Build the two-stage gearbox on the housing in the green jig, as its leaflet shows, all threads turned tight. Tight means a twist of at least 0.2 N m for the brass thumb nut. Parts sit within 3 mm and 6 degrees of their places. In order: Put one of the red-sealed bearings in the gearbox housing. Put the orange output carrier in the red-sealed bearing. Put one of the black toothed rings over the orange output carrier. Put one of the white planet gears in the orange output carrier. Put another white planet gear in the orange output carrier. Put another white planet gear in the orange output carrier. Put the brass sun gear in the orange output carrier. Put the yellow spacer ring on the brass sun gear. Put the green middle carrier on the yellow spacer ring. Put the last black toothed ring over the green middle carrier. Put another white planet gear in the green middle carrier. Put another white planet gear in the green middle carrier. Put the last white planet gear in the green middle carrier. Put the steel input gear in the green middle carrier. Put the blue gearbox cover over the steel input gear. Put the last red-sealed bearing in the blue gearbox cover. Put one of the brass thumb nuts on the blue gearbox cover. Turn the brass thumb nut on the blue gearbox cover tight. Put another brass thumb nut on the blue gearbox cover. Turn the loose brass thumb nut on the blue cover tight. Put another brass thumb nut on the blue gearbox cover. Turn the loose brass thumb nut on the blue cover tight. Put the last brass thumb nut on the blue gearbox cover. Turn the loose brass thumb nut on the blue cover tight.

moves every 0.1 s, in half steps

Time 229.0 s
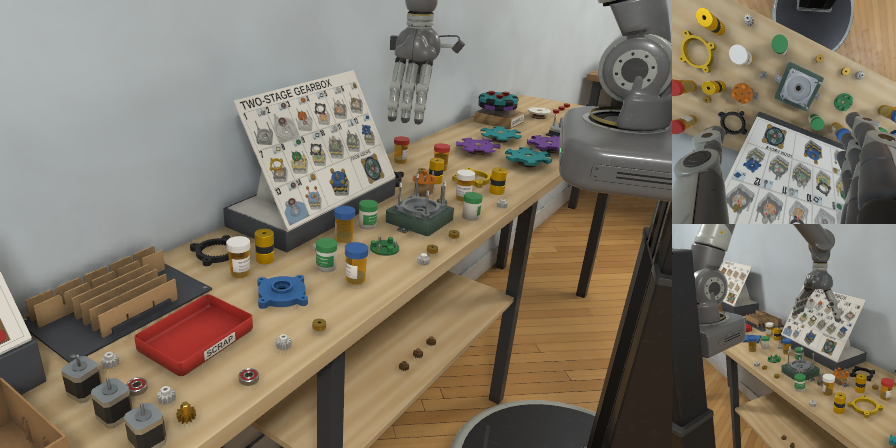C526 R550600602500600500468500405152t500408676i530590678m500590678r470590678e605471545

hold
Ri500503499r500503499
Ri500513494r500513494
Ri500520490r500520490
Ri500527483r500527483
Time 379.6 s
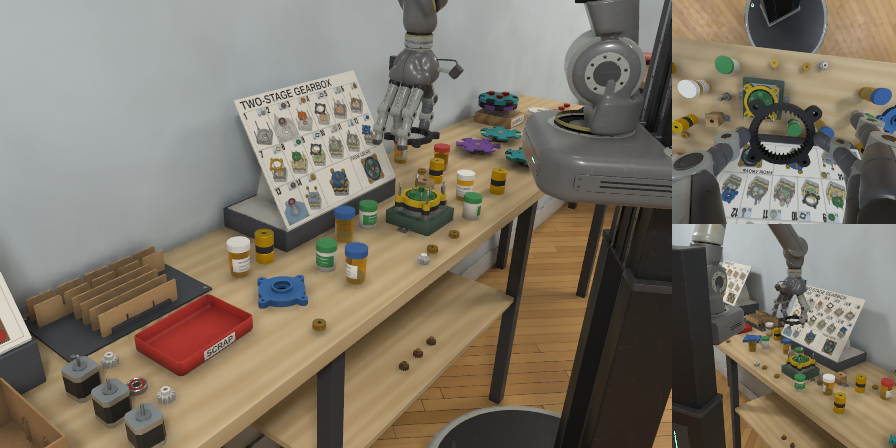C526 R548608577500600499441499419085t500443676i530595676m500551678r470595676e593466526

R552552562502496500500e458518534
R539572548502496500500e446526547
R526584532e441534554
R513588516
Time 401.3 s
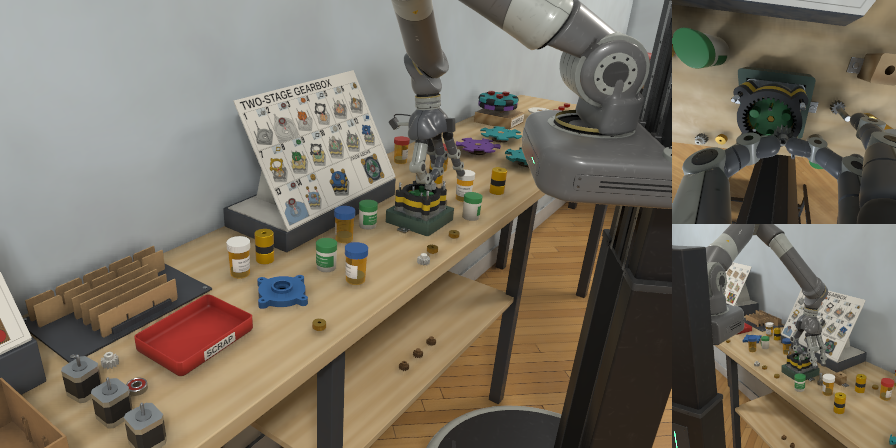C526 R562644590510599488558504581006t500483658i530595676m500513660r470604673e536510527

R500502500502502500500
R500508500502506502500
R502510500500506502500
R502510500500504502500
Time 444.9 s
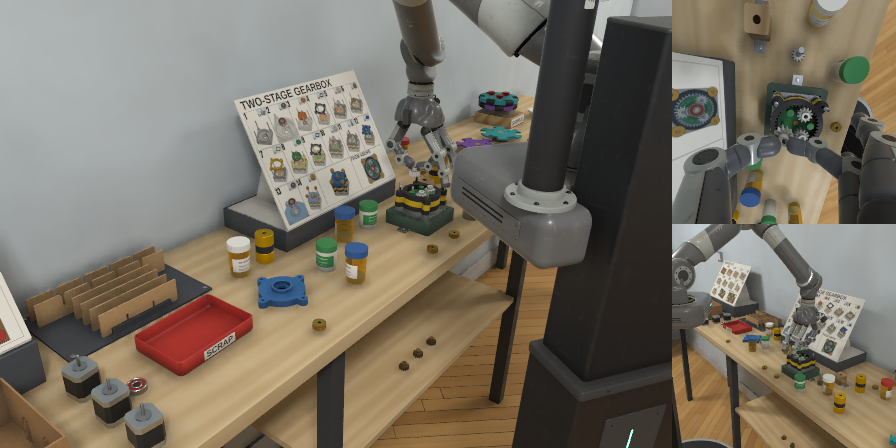C526 R552636591501600499582499442005t500484658i530596676m500513660r470595676e531505517

R498498500
hold
hold
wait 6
R500502500
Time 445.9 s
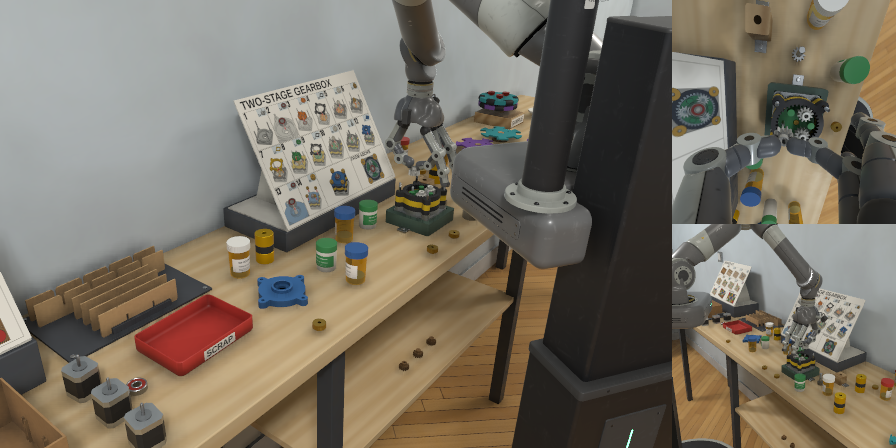C526 R552636591501600499582499442005t500484658i530596676m500513660r470595676e531505517

hold
hold
hold
R500516500500494500500
R500532500500490502500
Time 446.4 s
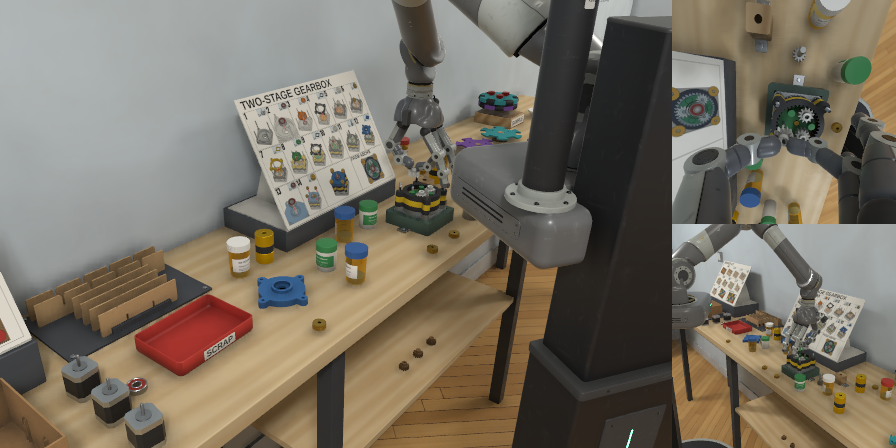C526 R552637591501600499583499444005t500484658i530596676m500513660r470595676e531506518

R502532500502492502500
R502522498
R500510498
R500504500500500500500
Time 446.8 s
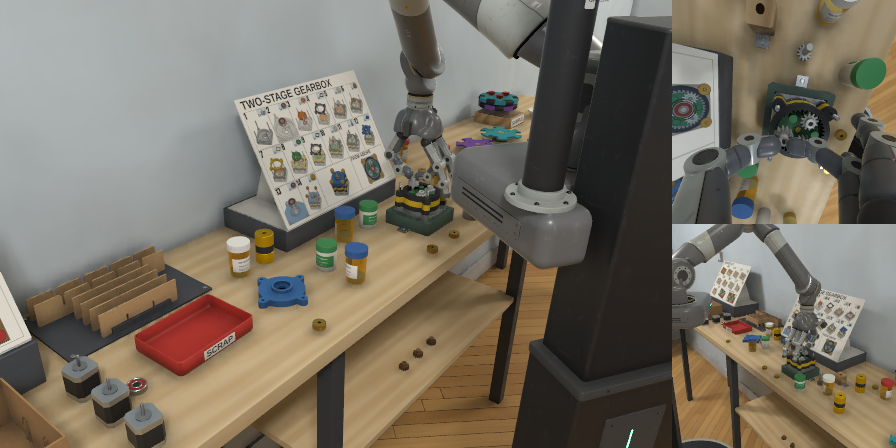C526 R552642591500600500585500447005t500484658i530596676m500513660r470595676e531508520

hold
hold
hold
hold
hold
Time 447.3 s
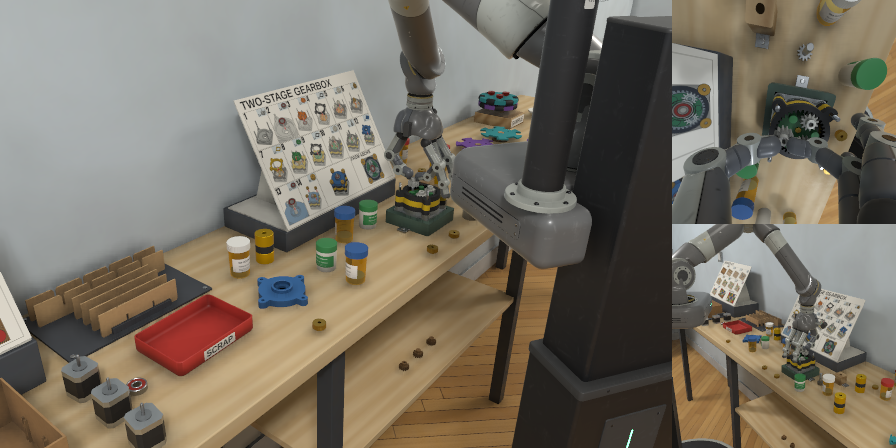C526 R552643591500600500585500447005t500484658i530596676m500513660r470595676e531508520

R498504500
R498508500498498500500
hold
hold
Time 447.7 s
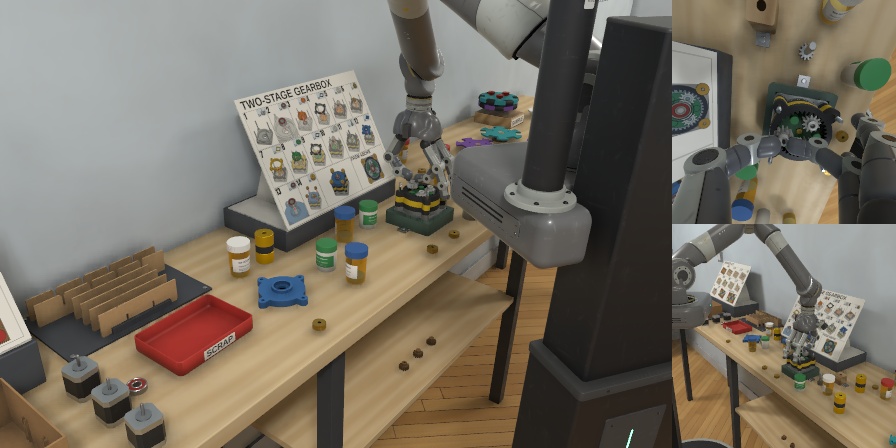C526 R552644591500600499585499448005t500484658i530596676m500513660r470595676e531509521

hold
hold
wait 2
R500502498
R500508498
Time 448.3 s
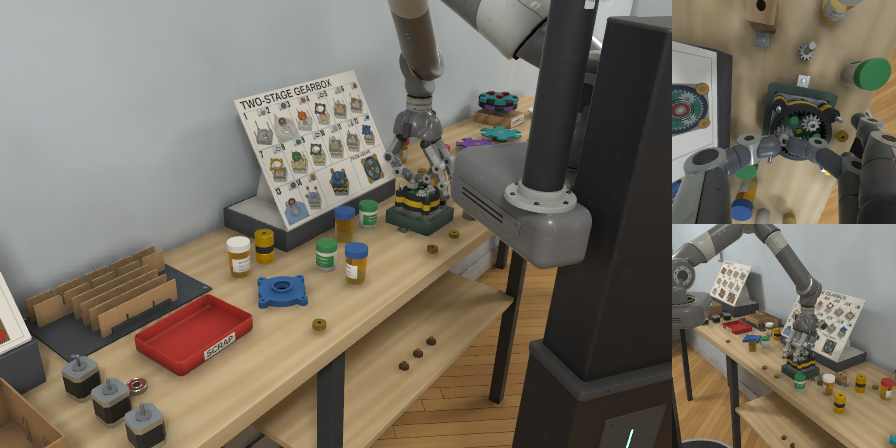C526 R552644591500600499585499448005t500484658i530596676m500513660r470595676e531509521

R502510500502502498500
R502510502
R500512500
R500514500
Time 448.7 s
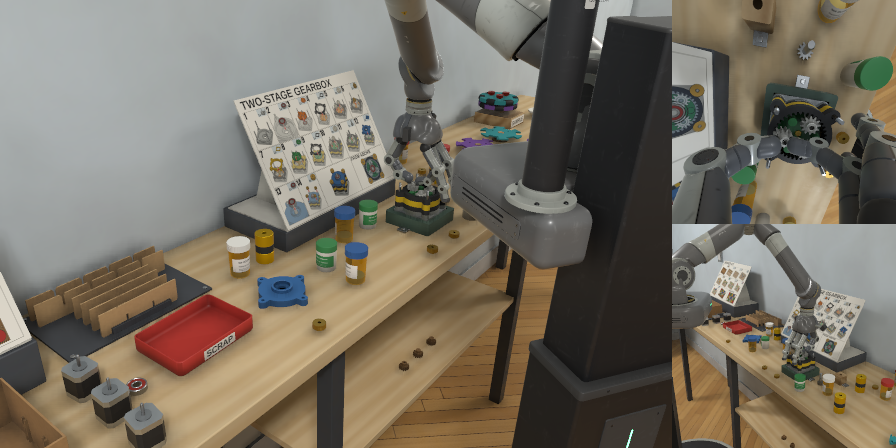C526 R552646591501600500585499447006t500484657i530596676m500514660r470595676e530510521

R500498500t500502499i500499501m500493496
R498498500t500502500i500501499m500493498r500502499
Ri500503498m500494497r500505498
Rt500503499i500502499m500493497r500503499
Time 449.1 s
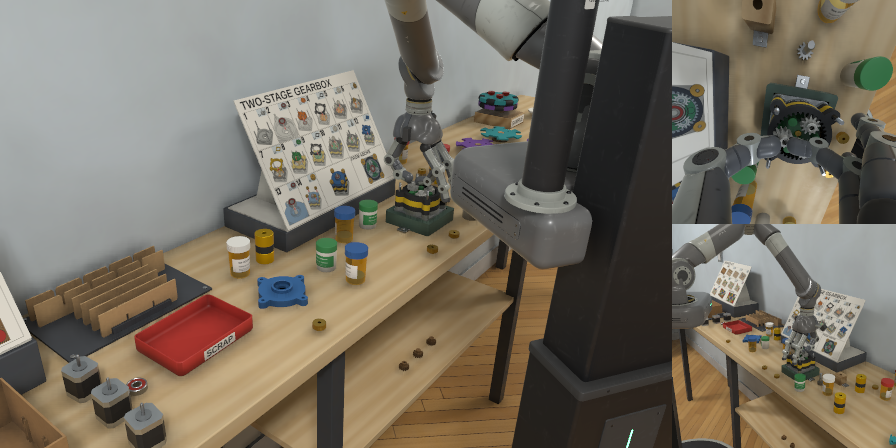C526 R552645591501600499585499447006t500484658i530596675m500514660r470596675e530510521

Ri500500501r500501500
Ri500498501r500498501
R498500500
Rr500497501
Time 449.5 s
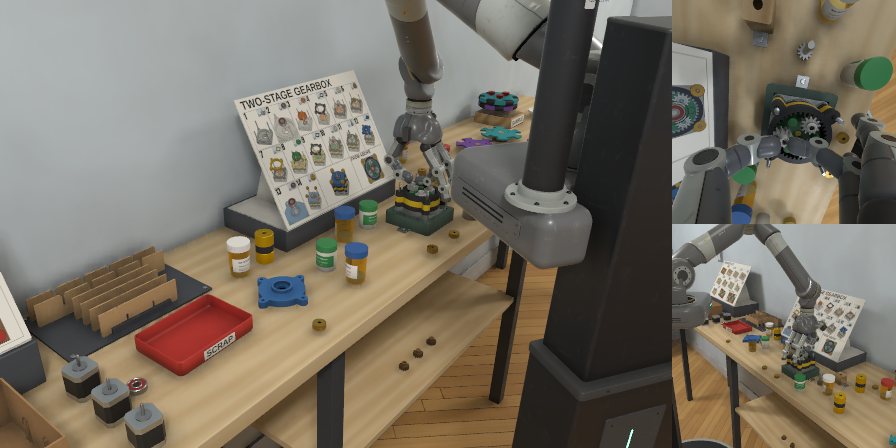C526 R552645591501600499585499447006t500484658i530596676m500514660r470597675e530510521

hold
hold
R498496500
R498492500
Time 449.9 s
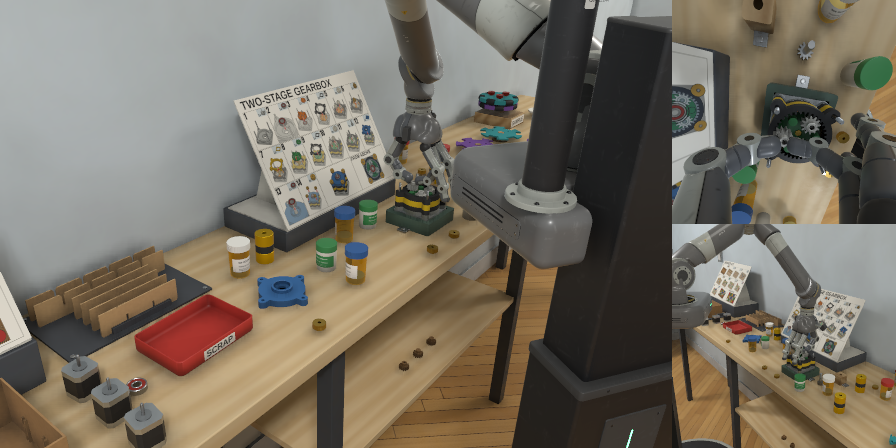C526 R552645591501600499585499447006t500484658i530595676m500513660r470595676e530510521

R500492500
hold
Ri500499501
hold
hold
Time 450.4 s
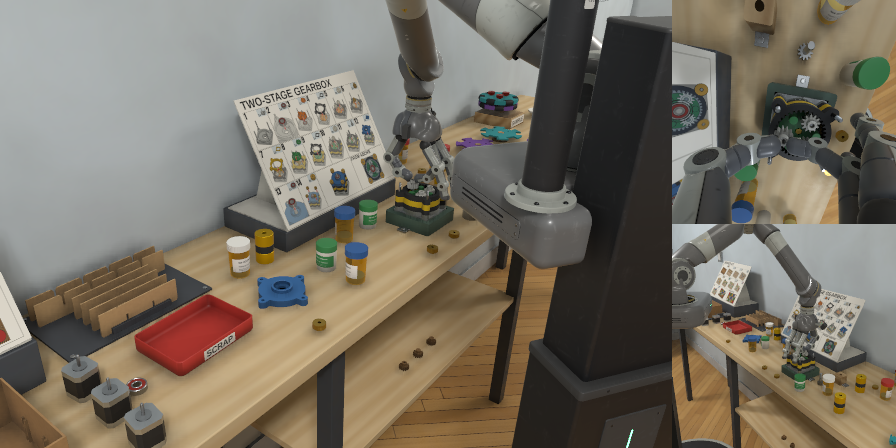C526 R552644591501600499585499447005t500484658i530595677m500513660r470594676e531509521

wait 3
R500502500500498498500
R500502500497496494500
R500502500497492492500
R500502500497488494500
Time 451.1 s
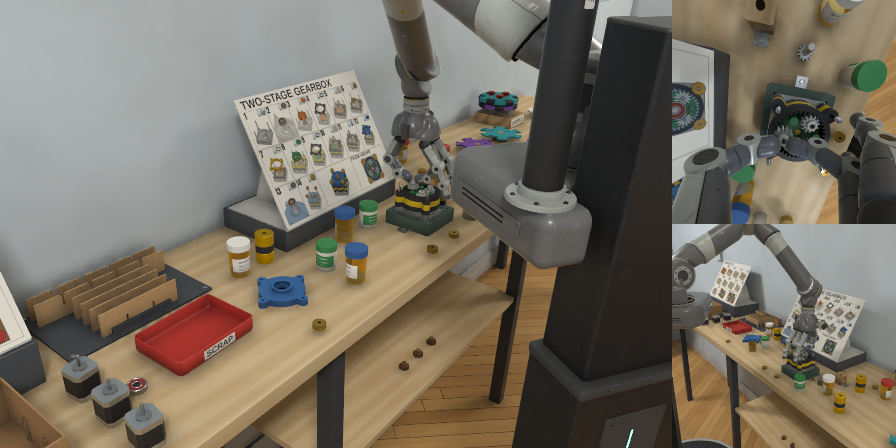C526 R552644591505600498586495450005t500484658i530595677m500513660r470594676e529511520

R500502500
R500502500500508500500
R500500500500518502500
R500500500500520500500
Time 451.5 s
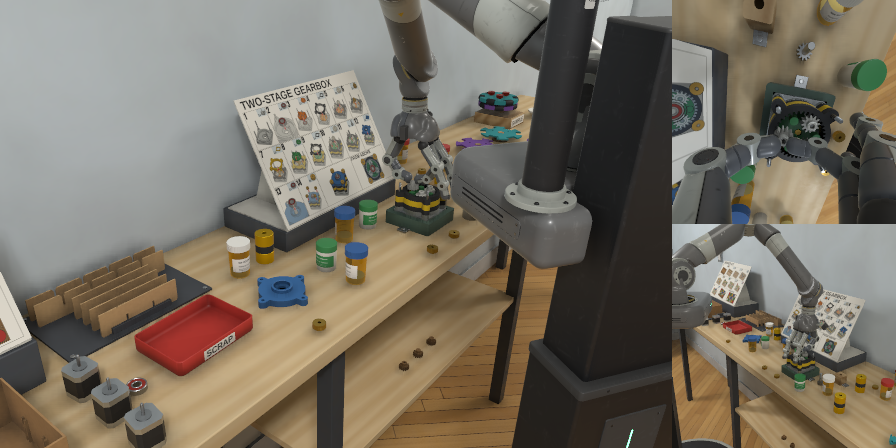C526 R552645591505600497585495447005t500484658i530595677m500513660r470594676e529512520

R502500500500514500500
R500502500500502500500
R500502500500492500500
R500500500500484500500
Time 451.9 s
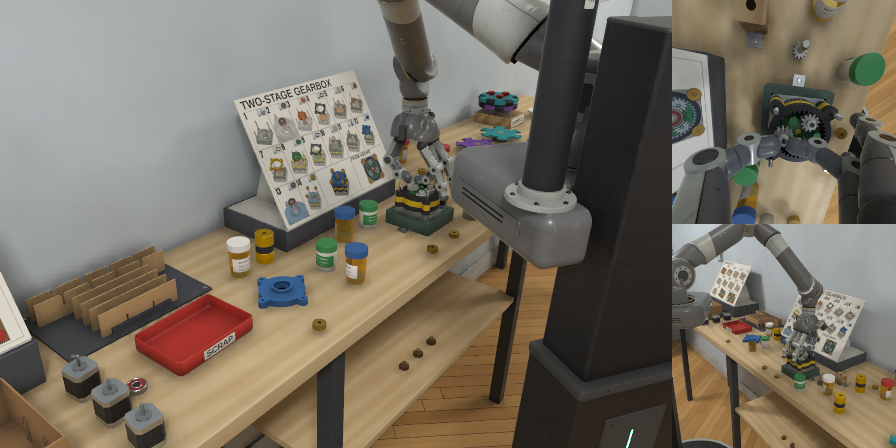C526 R552645591505600497583494444005t500484658i530595677m500513660r470594676e528512520

R502500500500486500500
R502502500500498500500
R500506500
R500510500500502500500
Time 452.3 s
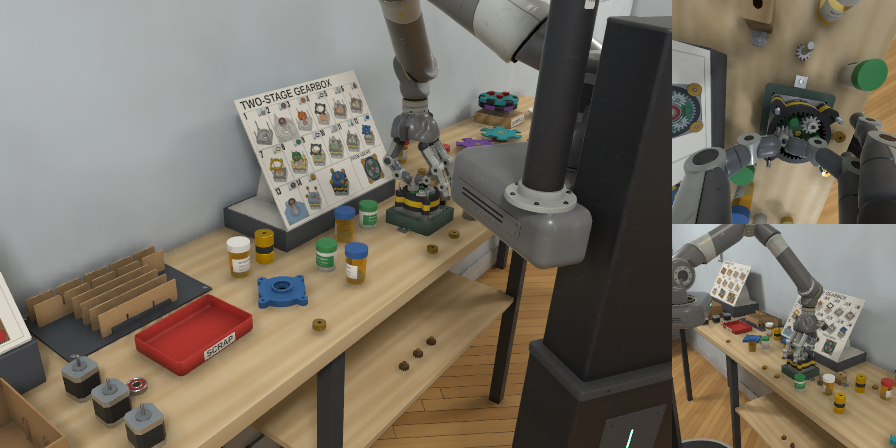C526 R552646591505600497585494448005t500484658i530595677m500513660r470594676e529512521

R500512500500502500500
R500510500
hold
hold
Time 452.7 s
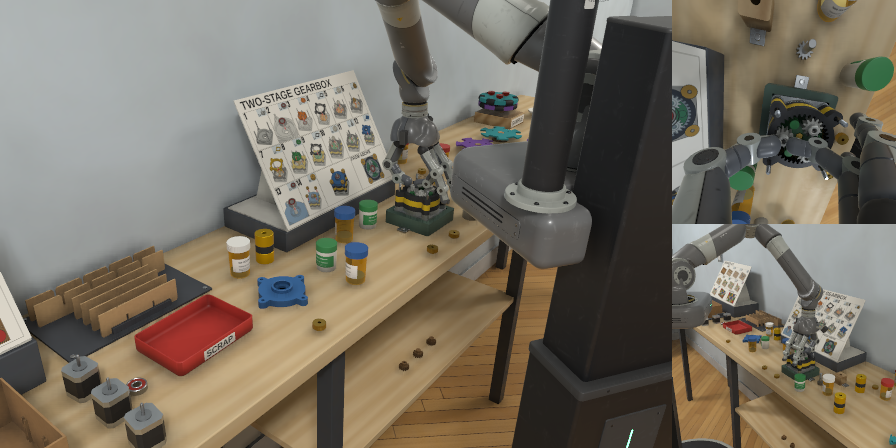C526 R552648591505600497585494447005t500484658i530595677m500513660r470594676e528513522

hold
hold
hold
hold
Rt500502499m500497499
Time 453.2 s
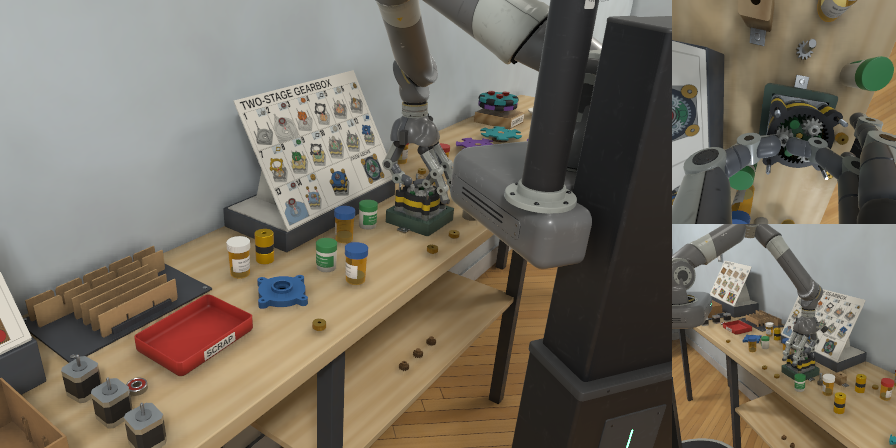C526 R552648591505600497585494447005t500484658i530595677m500513660r470594676e528513522

Rt500500499m500499500
Rt500498500m500502500
Rt500497500m500503500
Rt500497500
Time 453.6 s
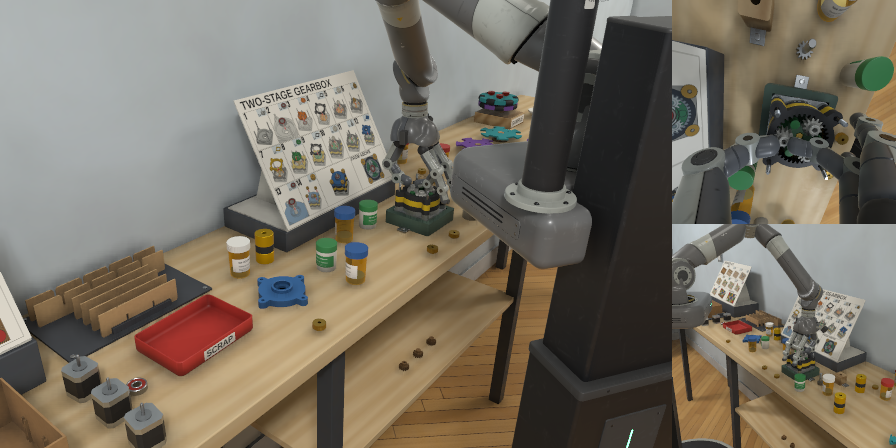C526 R552648591505600497585494447009t500482658i530595677m500515660r470594676e528513522

Ri500507496m500502500r500507497
Ri500517491m500502500r500517491
Ri500519489r500517490
Ri500516489r500516489
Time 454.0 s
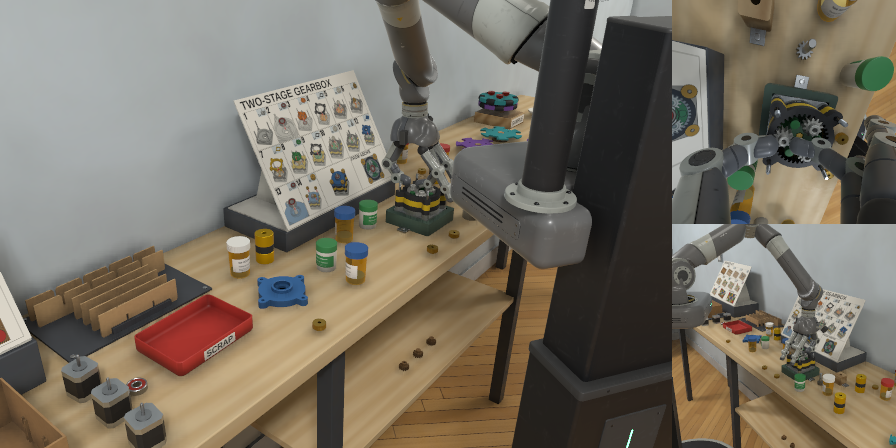C526 R552648591505600497585494447012t500481658i530612667m500517660r470610668e528513522

Ri500512491r500515489
Ri500510492
Ri500507494r500507495
hold
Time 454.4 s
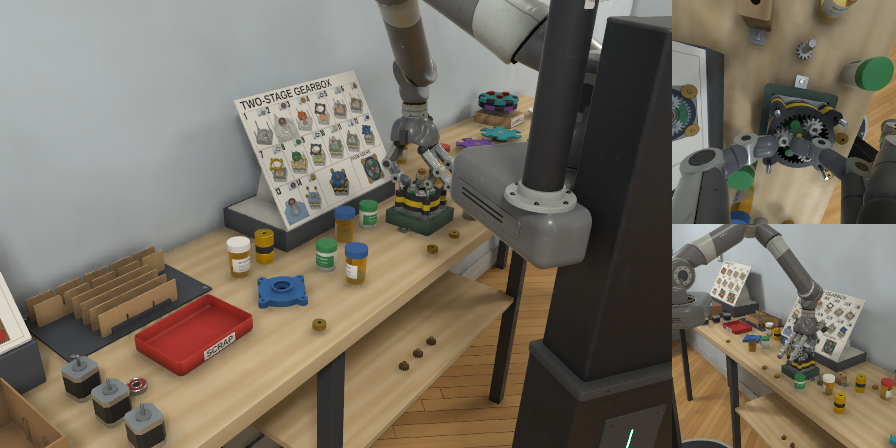C526 R552648591505600497585494447013t500481658i530623658m500517660r470624658e528513522

R502488502t500496500i500502498m500505500r500501499
R507466503500498500500
R522450518500490502500t500496500r500502498
R546448542501480504500m500501500
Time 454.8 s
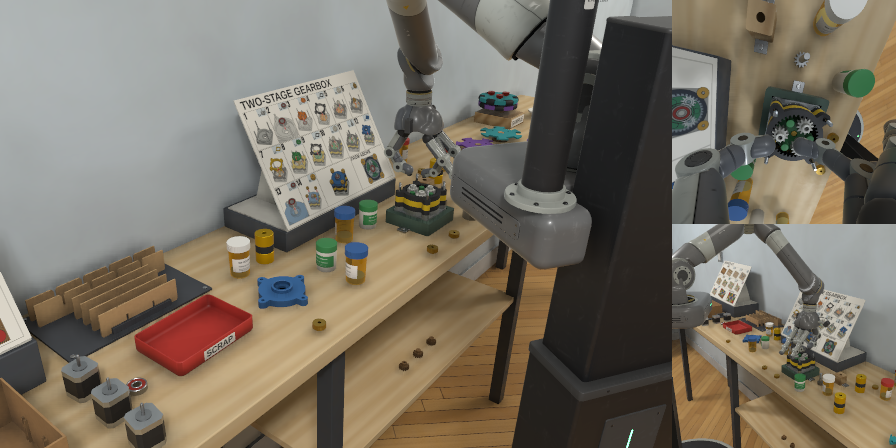C526 R555640594504600498588495452021t500477658i530624657m500521660r470623659e531509521

R571466564501470506500r500503497
R586494578501464506500
R578526571501466504500
R559556554503474504500
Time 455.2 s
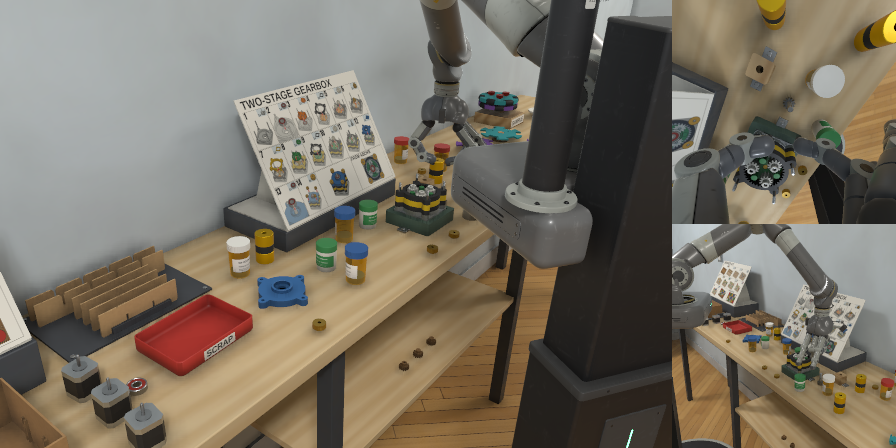C526 R572641610501600499597499476022t500476658i530624657m500521660r470622659e545509535

R534568532503484504500
R515560514
R502538502502498500500
R498516498
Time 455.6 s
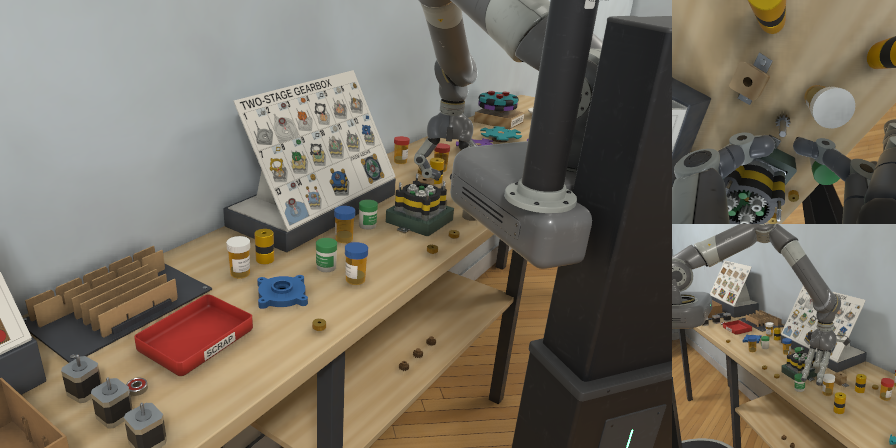C526 R575652613500600499598500481022t500476658i530624657m500521660r470622659e549517544

hold
hold
hold
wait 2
R500514500500506500500
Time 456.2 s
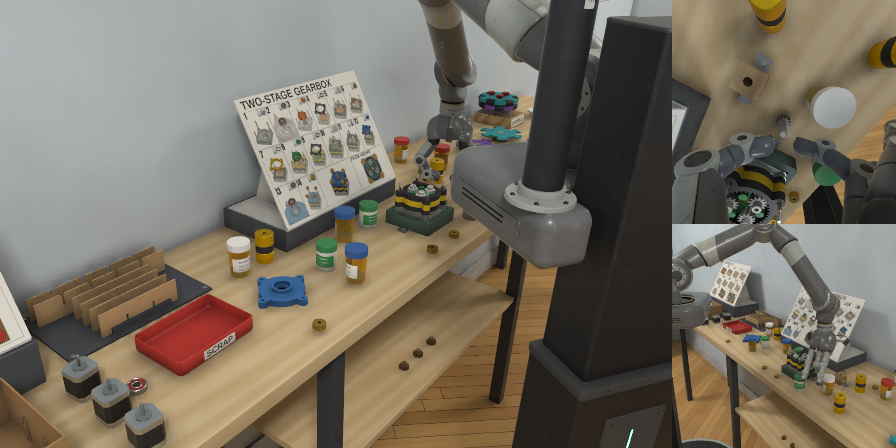C526 R575652613500600500598500481022t500476658i530624657m500521660r470622659e549517544

R500528500500510500500
R500532498500508500500
R500530498
R500524500502502500500
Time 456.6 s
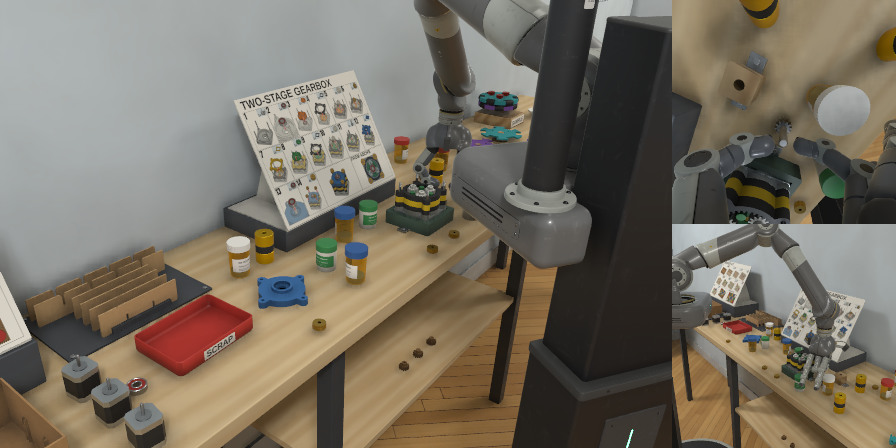C526 R575658612500600500597500476022t500476658i530624657m500521660r470622659e548521546

R500518500
R500508500
R502502500500500500500
hold
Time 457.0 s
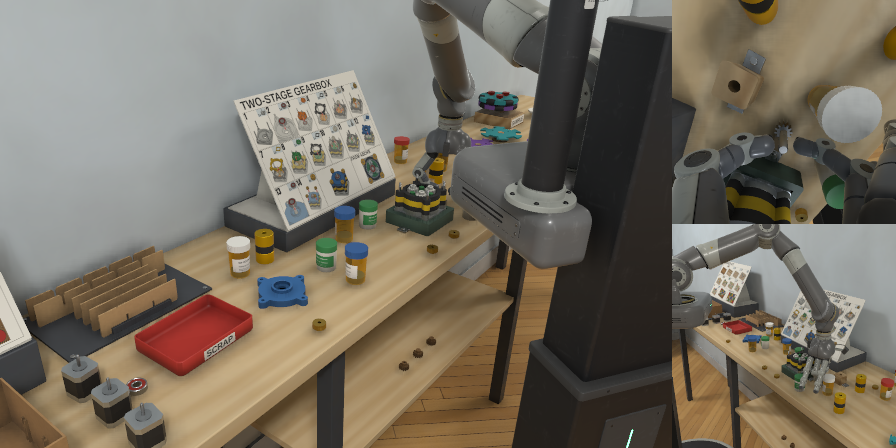C526 R575661613500600500597500475022t500476658i530624657m500521660r470622659e548523547

R500500500
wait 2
Rt500504500m500496500r500502498
Rt500505500m500495500
Rt500505500m500495500
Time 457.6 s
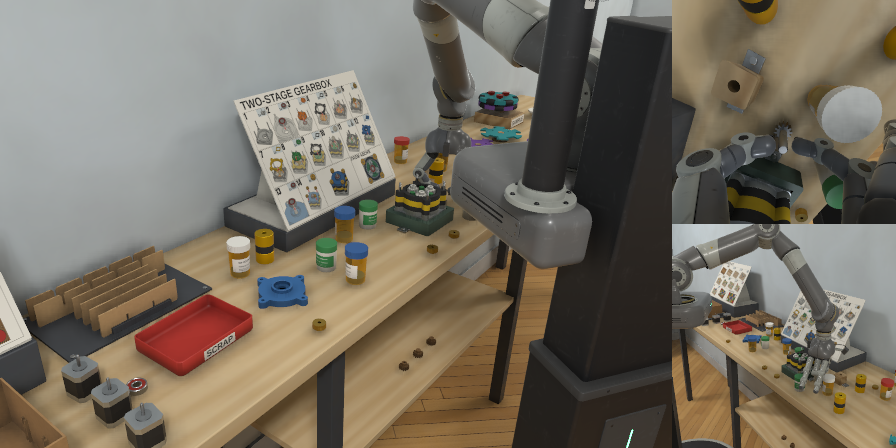C526 R575661612500600500597500475016t500479658i530624657m500519660r470622660e548523547

Rt500504500m500495500
Rt500503500m500495500
Rt500503500m500495500
Rt500499500m500499500
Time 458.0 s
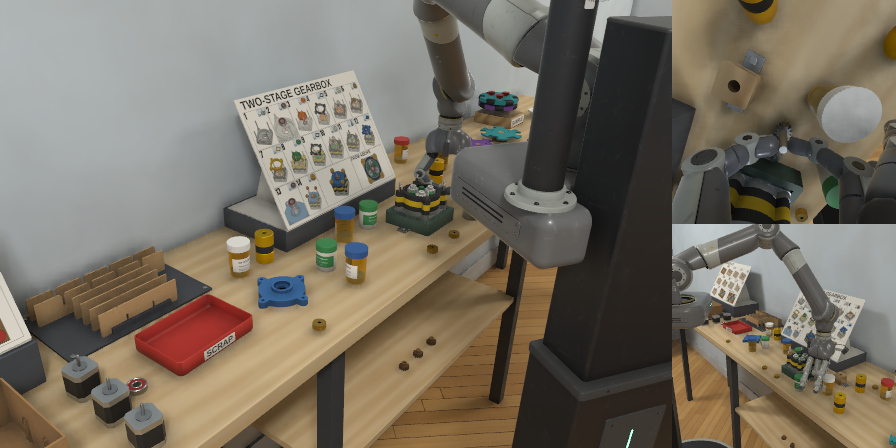C526 R575661612500600500597500475008t500482658i530624657m500514660r470621660e548523547

Rt500501499i500498502m500497498r500502498
Rt500503497i500493506m500493496r500498501
Rt500505497i500493506m500491495r500494505
R500498500i500492506r500493505
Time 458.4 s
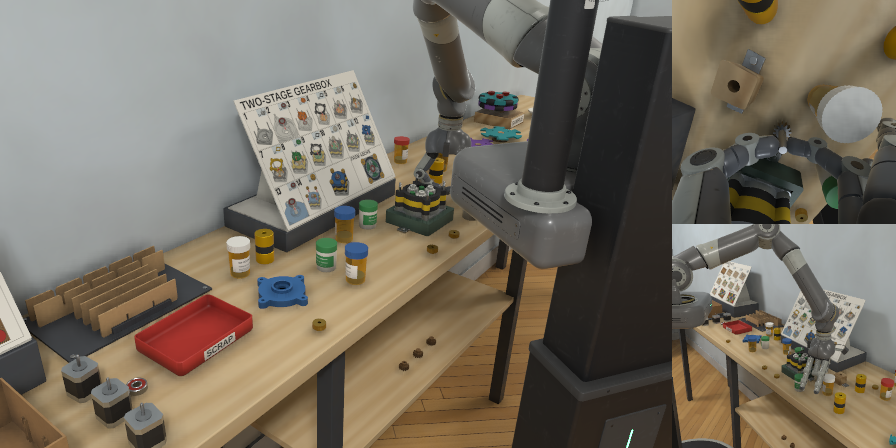C526 R575661612500600500597500475006t500482657i530618662m500512660r470615665e548523547

R500494500t500506498i500492506m500491496r500494504
R500492500i500492506r500496503
R500490500i500492505r500499500
R500490500i500492505m500491495r500501499
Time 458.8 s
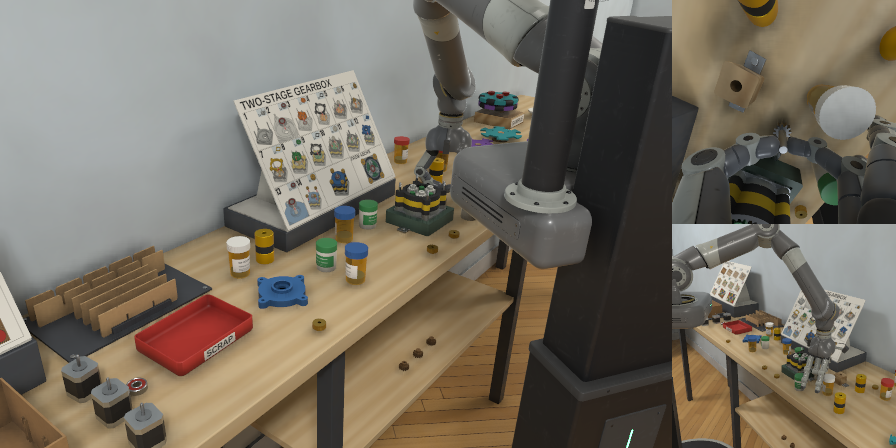C526 R575659613500600500597500475006t500483658i530608669m500512660r470607671e548522546

Ri500492505
R500498498i500492505r500495503
Ri500493504
R500498500
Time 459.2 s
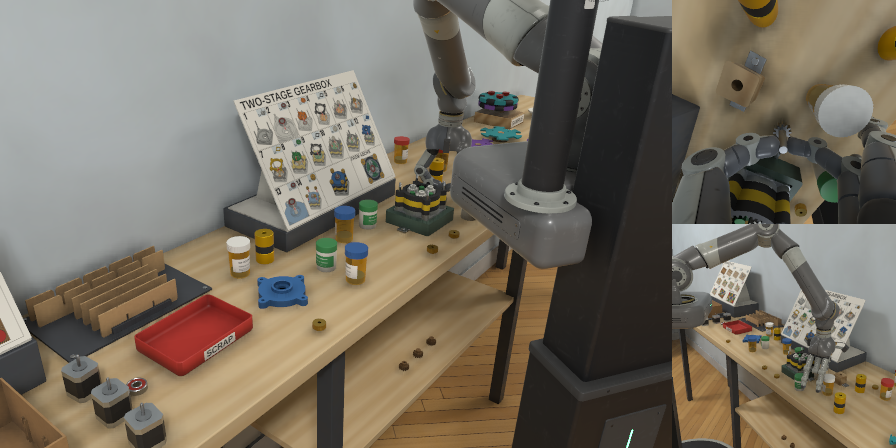C526 R575659612500600500597500475006t500483658i530599675m500512660r470604673e548521546

R500494500
R500474500i500498501r500498501
R500450498
R497426494500502500500
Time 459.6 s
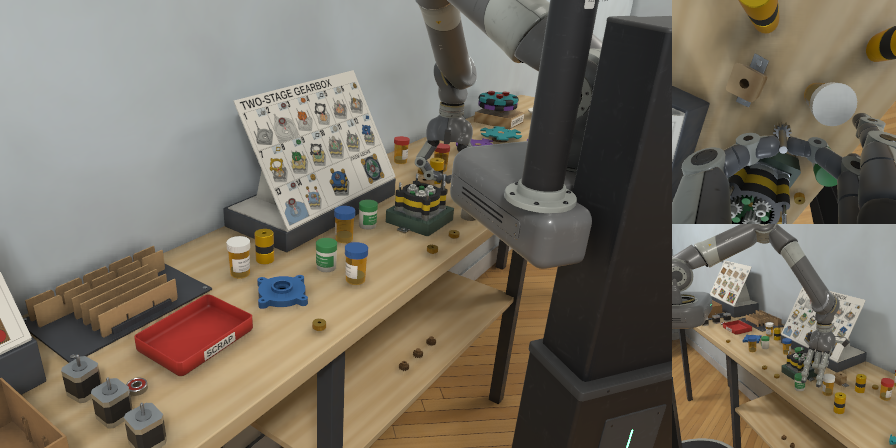C526 R575651612500600500597500475006t500483658i530597676m500512660r470602674e548517544

R492412489500506500500r500498501
R478412471498512498500e478448445
R467420455497520496500e466454435
R452448438497528496500e456464429
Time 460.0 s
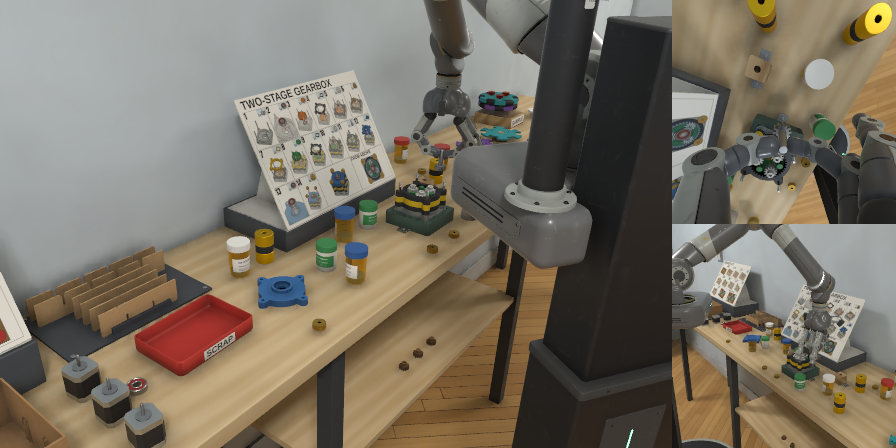C526 R569633605501600500593499463006t500483658i530597676m500512660r470600674e544505532

R443478425497534496500e450480430
R443504425497534496500e448496437
R451520434497530496500
R467532455497520496500
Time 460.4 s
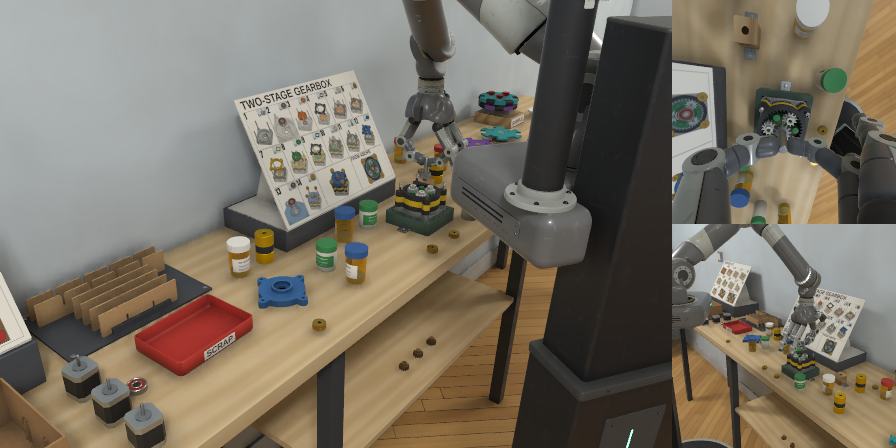C526 R558634589503600499582497442006t500483658i530597676m500512660r470600674e533503518

R483534477498510498500
R494522491498504500500
hold
hold
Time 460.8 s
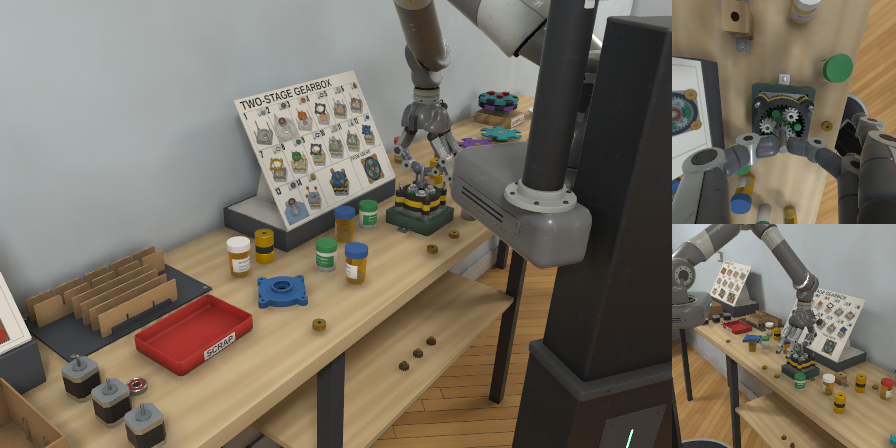C526 R557638588504600498580496440006t500483658i530597676m500512660r470600674e531505517

hold
R500500500
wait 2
R500502500
R500508500
R502510500
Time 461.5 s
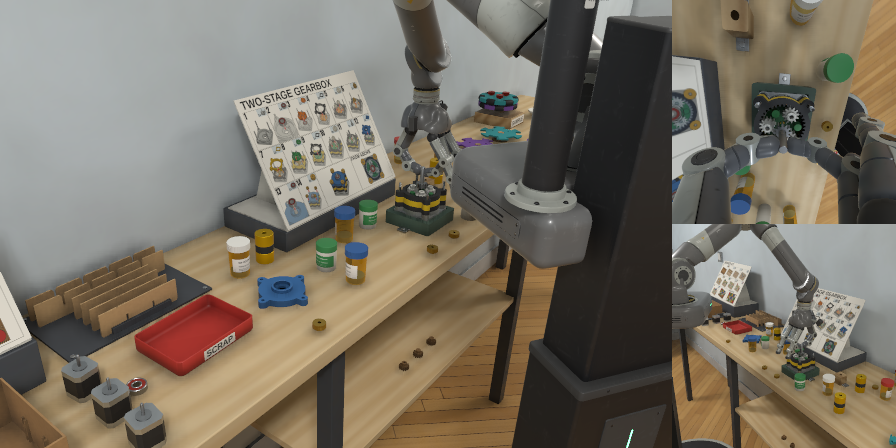C526 R557639587504600498580496440006t500483658i530597676m500512660r470600674e531506517

R502510500
R500510500
R500510500
R500510500
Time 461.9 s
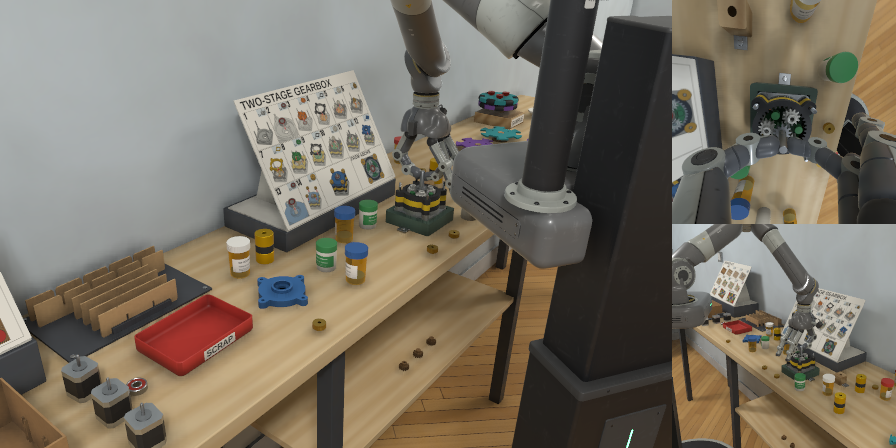C526 R557641587504600498580496440006t500483658i530597676m500512660r470600674e530507518

R502510500
R500510500
R500510500
hold
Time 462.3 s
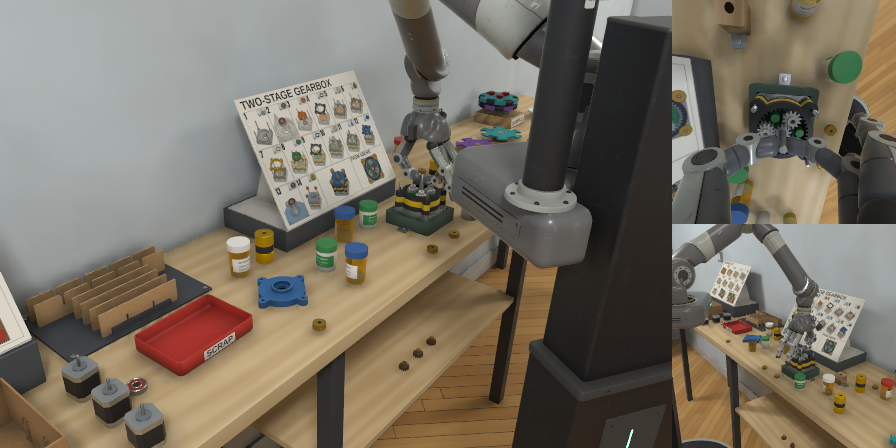C526 R557644588504600498580496440006t500483657i530597676m500512660r470600674e530509520

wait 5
R500502500t500503499m500495498
Rt500501500m500499500
Rt500498500m500501500
Rt500497500m500502500
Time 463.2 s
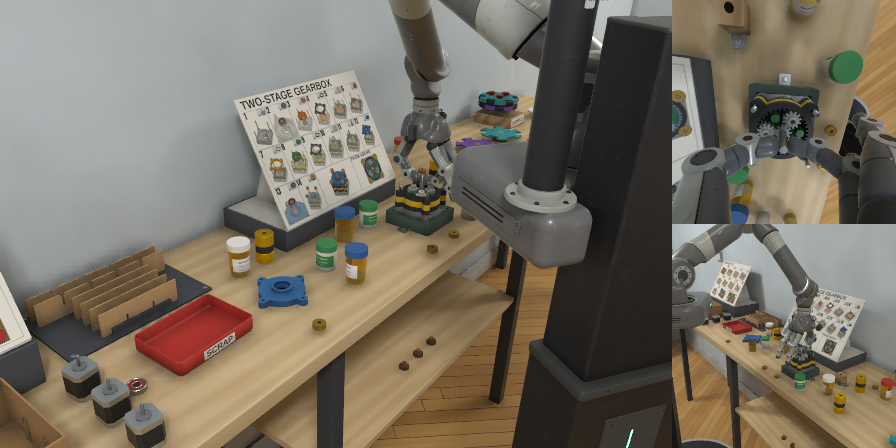C526 R557644587504600498580496440009t500482658i530597676m500514660r470600674e530509520

Rt500496500m500503500
Rt500493501i500508496m500508500r500507496
Rt500495500i500516491m500507500r500514491
Rt500497500i500520487r500515490
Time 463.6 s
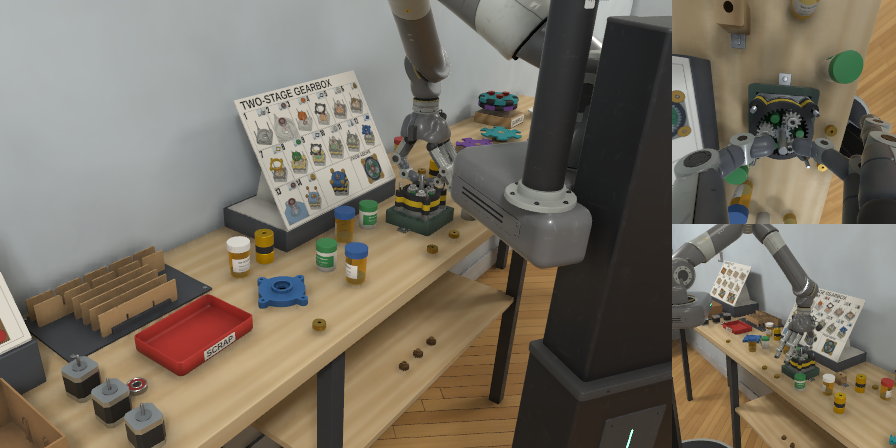C526 R557644587504600498580496440021t500476658i530609670m500521660r470609669e530509520

Ri500515489r500514490
Ri500509492r500512491
Ri500509492r500508493
Ri500509492r500505496
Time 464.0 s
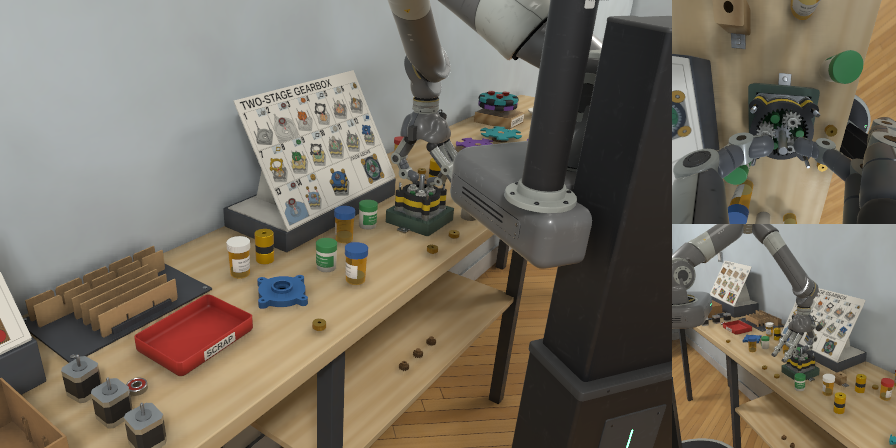C526 R557644587504600498580496440023t500476658i530618663m500522660r470622659e530509520

Rt500501500i500507494
Ri500503497
Ri500505496
R497490494t500491500m500508500
